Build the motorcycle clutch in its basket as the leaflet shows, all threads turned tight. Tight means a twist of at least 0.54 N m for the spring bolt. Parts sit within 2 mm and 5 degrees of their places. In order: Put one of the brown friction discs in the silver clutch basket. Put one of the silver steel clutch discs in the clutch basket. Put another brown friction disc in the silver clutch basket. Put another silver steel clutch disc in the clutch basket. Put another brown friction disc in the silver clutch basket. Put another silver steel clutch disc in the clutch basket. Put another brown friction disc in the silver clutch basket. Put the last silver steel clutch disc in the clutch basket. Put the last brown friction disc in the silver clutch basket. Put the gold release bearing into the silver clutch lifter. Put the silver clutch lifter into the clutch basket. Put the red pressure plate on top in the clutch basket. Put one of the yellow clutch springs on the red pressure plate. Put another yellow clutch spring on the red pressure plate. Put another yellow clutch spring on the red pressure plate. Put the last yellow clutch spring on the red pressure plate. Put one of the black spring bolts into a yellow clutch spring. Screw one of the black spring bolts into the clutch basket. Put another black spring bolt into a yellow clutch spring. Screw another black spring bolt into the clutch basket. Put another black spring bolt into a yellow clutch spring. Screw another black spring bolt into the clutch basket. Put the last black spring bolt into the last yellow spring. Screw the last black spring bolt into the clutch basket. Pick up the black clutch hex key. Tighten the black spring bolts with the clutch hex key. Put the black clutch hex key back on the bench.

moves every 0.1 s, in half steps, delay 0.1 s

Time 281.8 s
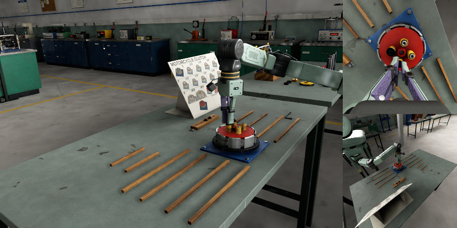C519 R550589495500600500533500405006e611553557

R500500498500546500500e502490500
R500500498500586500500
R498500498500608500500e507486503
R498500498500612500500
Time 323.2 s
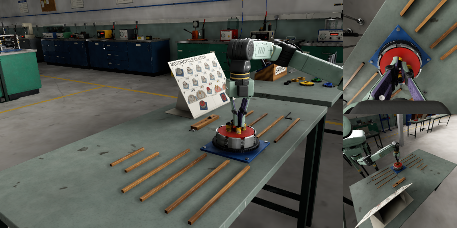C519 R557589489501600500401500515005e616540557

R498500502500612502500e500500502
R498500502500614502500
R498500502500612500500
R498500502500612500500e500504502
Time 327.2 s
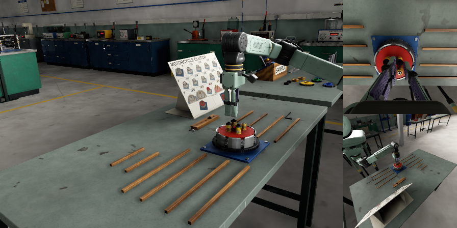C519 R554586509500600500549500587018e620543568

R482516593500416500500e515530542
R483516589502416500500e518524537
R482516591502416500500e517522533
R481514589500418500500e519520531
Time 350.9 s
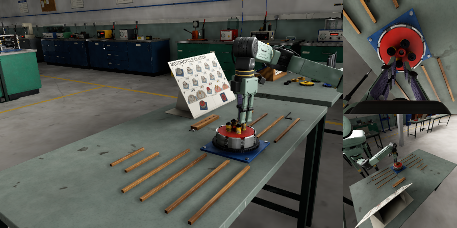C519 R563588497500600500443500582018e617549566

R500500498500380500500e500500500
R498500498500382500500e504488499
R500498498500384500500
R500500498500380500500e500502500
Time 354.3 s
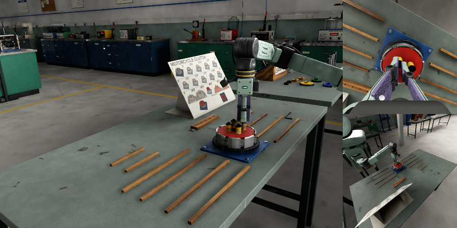C519 R563589496500600500466500406005e618546566

R498500500500620500500e512472498
R498500500500620500500
R498500500500618500500e502496500
R498500502500618500500
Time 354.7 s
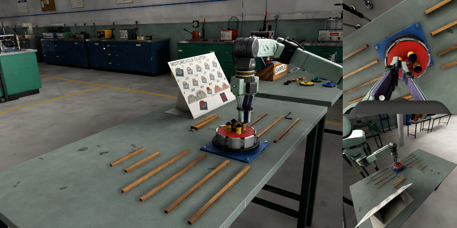C519 R563589497500600500405500469005e620540566

R498500502500616500500e500502502
R498500502500618502500
R498500502500618500500e500500502
R500500502500620500500e498506502
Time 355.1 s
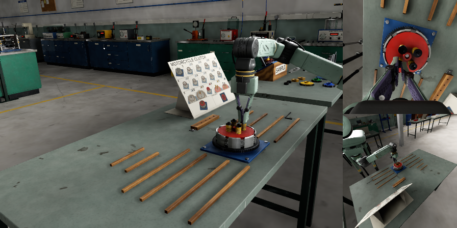C519 R563589497500600500416500554005e621540566

R500500502500618500500
R500500502500620500500e500502502
R500500502500618500500
R502500502500618500500e500500502
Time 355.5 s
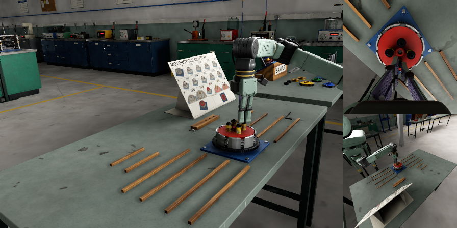C519 R563589497500600500501500600005e621540566

R502500502502618500500
R502500500502618500500e502498500
R502500500500616500500e498506502
R502500500500620500500
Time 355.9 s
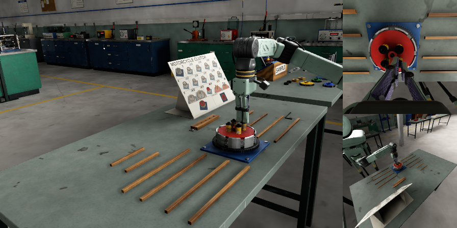C519 R564589497501600500571499571005e621540566

R502500500500620500500e500504502
R502500500500618500500
R502500500500590500512
R502500500502544500500
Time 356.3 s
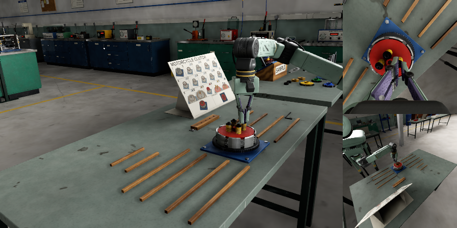C519 R564589497500600499600500491005e621540566

hold
hold
hold
hold
R500500500500474500500
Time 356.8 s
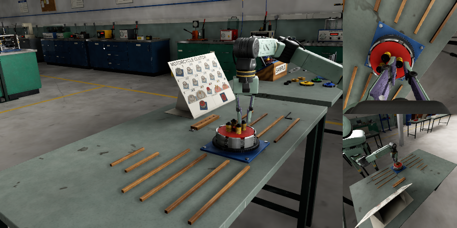C519 R564589497500600500598500480018e621539566

R498498500500426500500
R498498502498392500500e491526506
R498500502500384500500
R498500502500380500500e490526502
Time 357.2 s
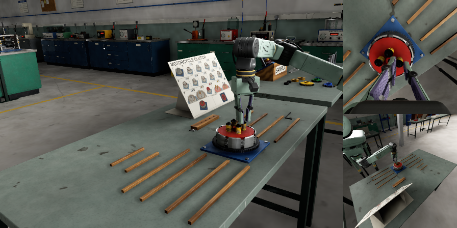C519 R564589497501600500596500526018e620542566

R498502500500382500500
R498500502500380500500e492524502
R498500500502384500500
R498500500502384500500e493512495
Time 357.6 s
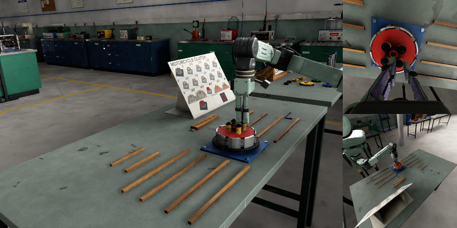C519 R563589497500600500538500592018e618548567

R498500498500380500500e502492500
R498500498500382500500e502494500
R498500498500382500500e498508498
R498500498500380500500e502496500
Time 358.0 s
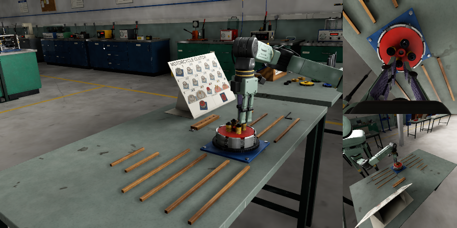C519 R563589497500600501443500582018e617550566

R500500498500382500500e502494500
R502500498500382500500
R499500496500380500500e500502500
R499500496500380500500e504490501
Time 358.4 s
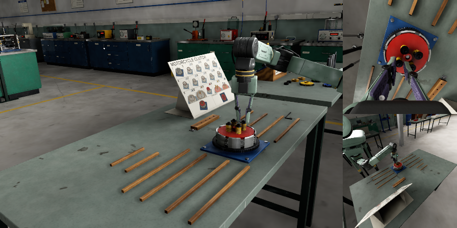C519 R563589497500600500400500507018e617550566

R502500498500382500500e500502502
R502500500500380500500e500502502
R500500500500382500500e502494502
R502500500500384500500e500500500
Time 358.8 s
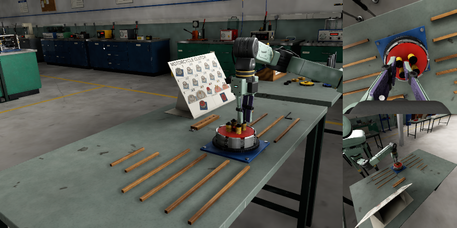C519 R563589496500600500425500434018e617550566

R504500497500380500500e500504502
R502502500500382500500e502496502
R502502500500382500500e500502502
R502502502500410500500
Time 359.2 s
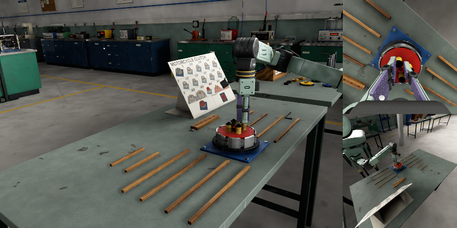C519 R563589496500600500515500401018e617549566

R500502500500456500500
R500500500500488500489
hold
hold
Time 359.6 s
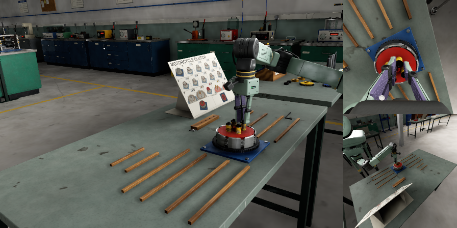C519 R564589496500600500545500411017e616551566

hold
hold
hold
R500500498500528500500
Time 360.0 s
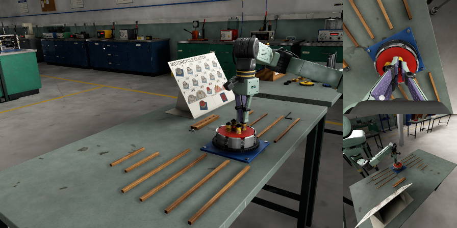C519 R564589496500600500545500411005e616551566

R500500498500574500500e506484501
R498500498498606500500e508474500
R498500498498616500500
R498500498500620500500e510474498
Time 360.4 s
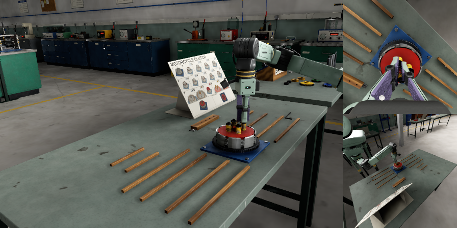C519 R563589496500600500488500401005e617548566

R498500500500620500500
R498502500500620500500e512470498
R498502500500616500500
R498502500500618500500
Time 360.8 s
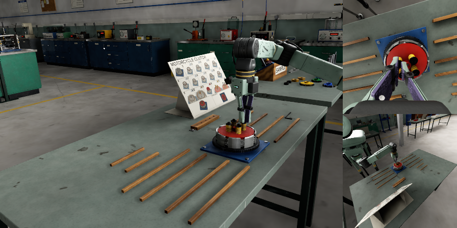C519 R563589497500600500409500458005e620541566

R498502502500618500500e502496500
R498502502500618500500
R498502502500618500500e498506502
R498502502500616502500
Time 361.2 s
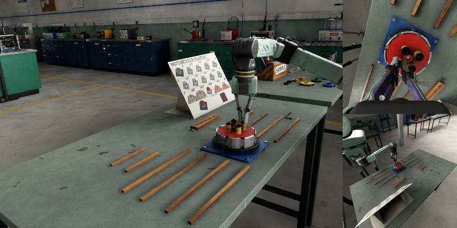C519 R563589497500600501410500544005e620540565

R500502502500620502500e501502504
R500502502500618500500
R500502502500616500500e500500500
R500502502500620500500e498508502
